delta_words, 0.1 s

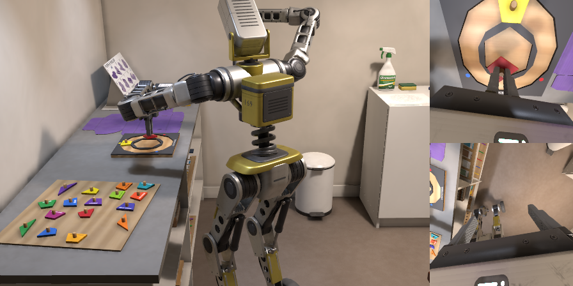R 128 439 2254, 0 100 0, 83 0 56, 110. L -316 717 2089, 0 100 0, 22 0 98, 11. Base. Camera 794, -1 35 94, 100 3 0

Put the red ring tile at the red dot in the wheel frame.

R right 0 tipaway 0 L right 17 down 1 away 53 ccw 8 close 11 B500500500
